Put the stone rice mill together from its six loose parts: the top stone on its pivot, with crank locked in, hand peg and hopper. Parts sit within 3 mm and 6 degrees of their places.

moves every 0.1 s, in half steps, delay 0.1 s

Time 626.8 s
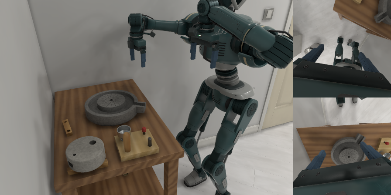C529 R483607534500600500548500412110e490570606 L554584473500600501451499587110e597556417

hold
B502502502
B507506508
B515512516
B522519524
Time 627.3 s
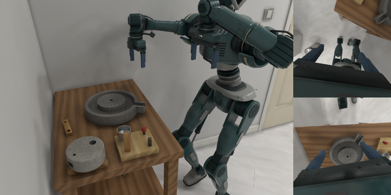C529 R482606530500600500549500413110e489570604 L554584471500600500450500586110e598556416

B528525531
B533529537
B537532541
B540535544
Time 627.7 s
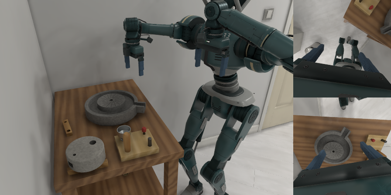C529 R479606502500600500557500418110e479570579 L556584450500600500441500581110e605556402

B541537546
B540537546
B539536545
B537534542
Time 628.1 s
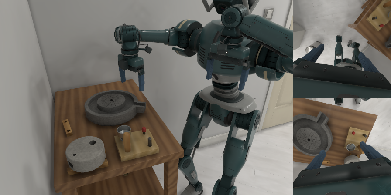C529 R479607462500600500568500427110e468570539 L562584421500600501431499572110e617556381

B534530538
B530526533
B524520526
B517514519
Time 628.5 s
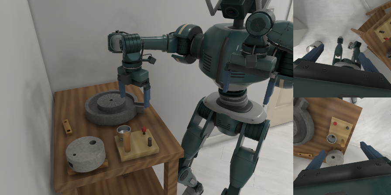C529 R483607431500600500576500435110e464570504 L570584399500600501423499564110e630556364

B509508511
hold
hold
hold
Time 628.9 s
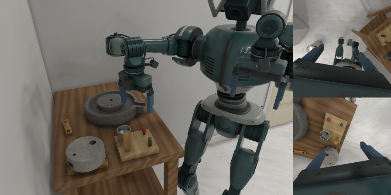C529 R485607423500600500577500437110e463570493 L573584394500600501422499562110e635556359

hold
hold
hold
hold
E495500
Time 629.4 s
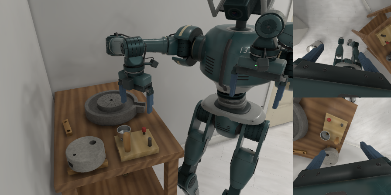C529 R485607424500600500577500437110e463570493 L573584395500600501422499562110e635556360

E476501
E445502
E410503
E382504
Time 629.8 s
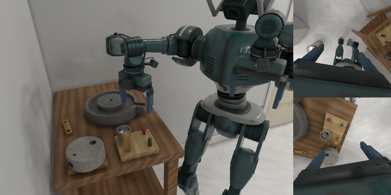C529 R485607424500600500577500437110e463570493 L573584395500600501422499562110e635556359

E366505
E364505
E378504
E404503
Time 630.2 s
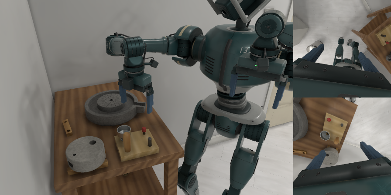C529 R485607424500600500577500437110e463570493 L573584395500600501422499562110e635556359

E440502
hold
hold
hold
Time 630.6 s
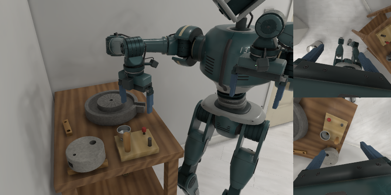C529 R485607424500600500577500437110e463570493 L573584395500600501422499562110e635556359

hold
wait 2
R511518509500508500460
R520538518500516500460
R529560525500526500460
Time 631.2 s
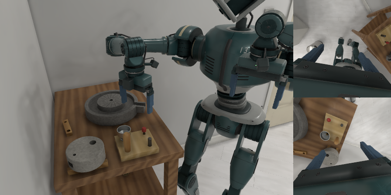C529 R486608424500600500576500435109e463570494 L573584394500600501422499562110e635556359

R533574529500532500460
R533580525500532500460
R526576522500532500460
R520570516500528498465
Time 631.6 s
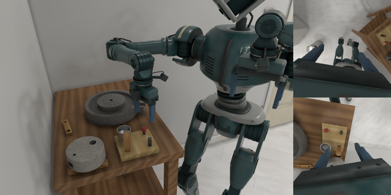C529 R492623430499600500560500420073e462577498 L573584395500600501422499562110e635556359

R513566511500526498500
R509564507500524500500
R507562505500524500500
R504554504500520500500
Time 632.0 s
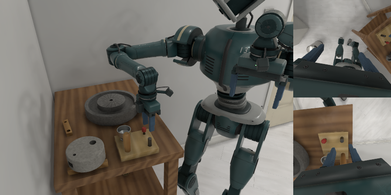C529 R495638432500600500543500410037e462583500 L573584395500600501422499562110e635556359

R502544502500516500500
R502524500
R500508500
hold
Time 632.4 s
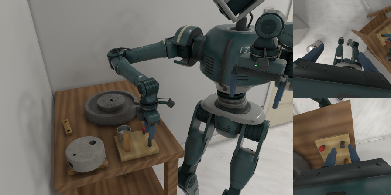C529 R496647433499600500532500405038e463588500 L573584395500600501422499562110e635556359

hold
hold
R500516498498502500500
R500534498
R500540498
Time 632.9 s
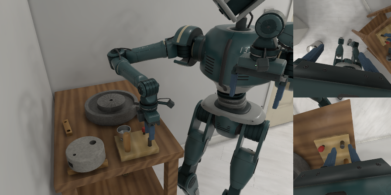C529 R496648433499600500532500405038e463588500 L573584395500600501422499562110e635556359

R500536500e502508498
R500522500
hold
hold
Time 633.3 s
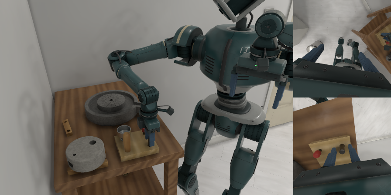C529 R496655433499600499532500405038e463590500 L573584395500600501422499562110e635556359

R500500500500500500462
hold
hold
hold
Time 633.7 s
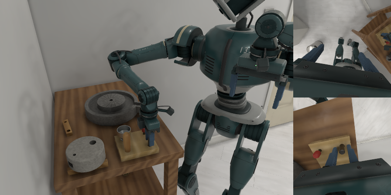C529 R496656433499600499532500405026e463590500 L573584395500600501422499562110e635556359

hold
hold
R500496500
R500480500
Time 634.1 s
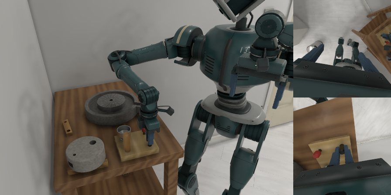C529 R496656433499600500532500405015e463590500 L573584395500600501422499562110e635556359

R500460500
R498442502500506500500
R493434509500512500500
R479432532502518500500
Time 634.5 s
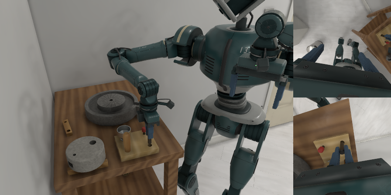C529 R495646433499600499529499404015e463587500 L573584395500600501422499562110e635556359

R465438556502524500500
R455458575500526500500
R448480583500524500500
R444490588500522500500
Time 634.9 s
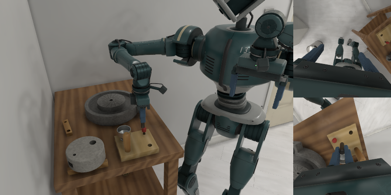C529 R487635446499600499512499401015e462581514 L573584395500600501422499562110e635556359

R446492588500520500500
R444492588500522500500
R444494586502522500500
R444494586502522500500
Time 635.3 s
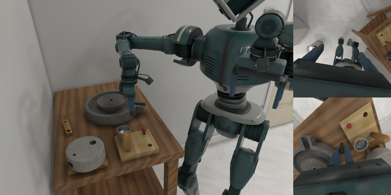C529 R475633465499600499495499400015e469578538 L573584395500600501422499562110e635556359

R444492588500522500500
R444492588500522500500
R444492588500520500500e552490563
R444492586500520500500
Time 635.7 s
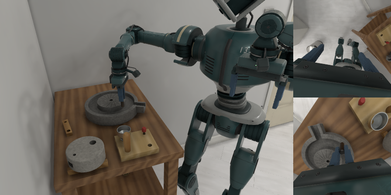C529 R463631485499600500479500402015e480574556 L573584395500600501422499562110e635556359

R442492586500522500500
R444496586502522500500
R449500577500522500500
R463516556500518502500
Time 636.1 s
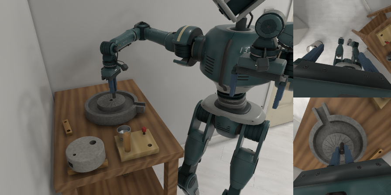C529 R451630504500600500464500407015e491572566 L573584395500600501422499562110e635556359

R477532534502516502500e509506507
R489532513502510500500e502508504
R496520502e498498498
Re498496498
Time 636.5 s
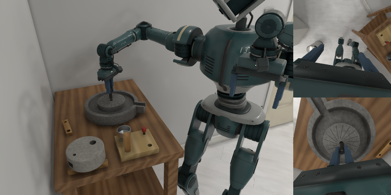C529 R447636510500600500455500411015e494572569 L573584395500600501422499562110e635556359

R502502500
hold
hold
R500500502
R498504504
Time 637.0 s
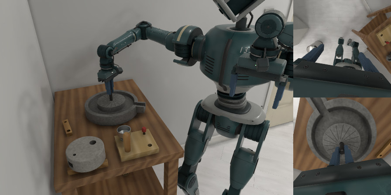C529 R447637511499600500455500411015e494572569 L573584395500600501422499562110e635556359

R498508504
R500512502
R500514500
R500516500
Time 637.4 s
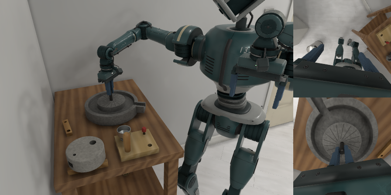C529 R447638511499600500455500411015e494572569 L573584395500600501422499562110e635556359

R500522500
R500526500
R502528500
R500524500
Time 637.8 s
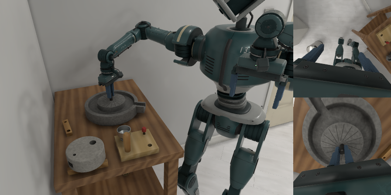C529 R447643511500600501455500410015e493572568 L573584395500600501422499562110e635556359

R500514500
hold
hold
R500506500500500500517
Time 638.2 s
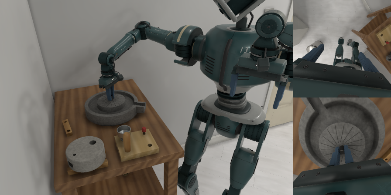C529 R447646511499600501455500410015e492572568 L573584395500600501422499562110e635556359

hold
hold
hold
hold
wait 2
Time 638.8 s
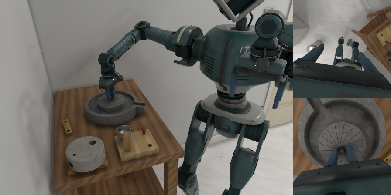C529 R447647511499600501455500410031e492572568 L573584395500600501422499562110e635556359

hold
R500496500
R500476500
R500454496500500500540
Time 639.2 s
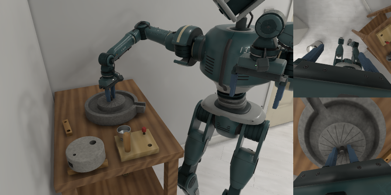C529 R447646511499600501455500410032e492572568 L573584395500600501422499562110e635556359

R498440482500502500540
R494440460500506500540
R487462429500506500540
R483488405500506500540
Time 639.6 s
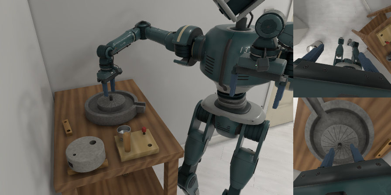C529 R446635507499600500453500411054e491572567 L573584395500600500422499562110e635556359

R482504395502506500540
R482504393502506500536
R484504393500506500500
R484504393498506500500
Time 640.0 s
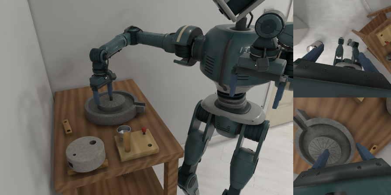C529 R442634485499600501449500414090e477575552 L573584395500600500422499562110e635556359

R482504393500506502500e453512408
R482504393500506502500e458506402
R482502391500506500500
R482502393500506500500
